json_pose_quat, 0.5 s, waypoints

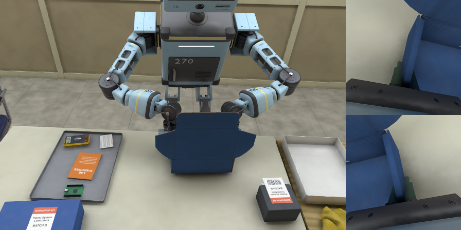R 568 -122 32, 35 0 -94, 1 -100 0, 9. L 565 129 30, 33 0 -94, 1 -100 0, 9. Base. Camera 1419 -144 934, -78 2 -62, 2 100 1
{"right": {"position": [0.568, -0.122, 0.032], "rotation": [0.002, -0.984, -0.003, -0.178], "gripper": 0.009}, "left": {"position": [0.565, 0.129, 0.030], "rotation": [0.001, 0.985, 0.008, 0.170], "gripper": 0.009}, "base": [0.000, 0.000, 0.000]}

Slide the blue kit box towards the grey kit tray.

{"right": {"position": [0.568, -0.123, 0.031], "rotation": [0.001, -0.984, 0.001, -0.176], "gripper": 0.005}, "left": {"rotation": [0.000, 0.985, 0.004, 0.172], "gripper": 0.000}, "base": [0.007, -0.008, -0.005]}
